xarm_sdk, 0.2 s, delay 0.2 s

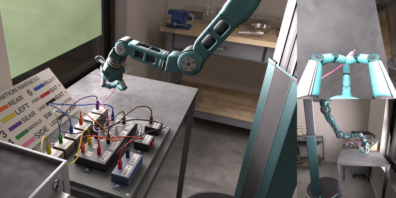R 490 -312 833, -18 -48 -86, -96 -11 26, 2, tips 0 -10 136, 6 3 133, -9 5 136. Base. Camera 494 888 1397, -11 -88 -46, -99 9 6
arm.set_servo_cartesian([490.2, -311.9, 833.1, 163.1, -26.3, -75.7])
arm.set_gripper_position(11)
arm.move_thumb(0.0, -10.1, 135.6)
arm.move_index(5.9, 3.4, 133.2)
arm.move_middle(-9.4, 5.4, 135.8)
base.move(0.0, 0.0, 0.0)

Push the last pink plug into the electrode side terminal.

arm.set_servo_cartesian([490.9, -311.5, 855.5, 163.0, -26.3, -75.7])
arm.set_gripper_position(0)
arm.move_thumb(0.0, -4.7, 132.6)
arm.move_index(2.6, 1.4, 131.5)
arm.move_middle(-2.4, 1.4, 130.7)
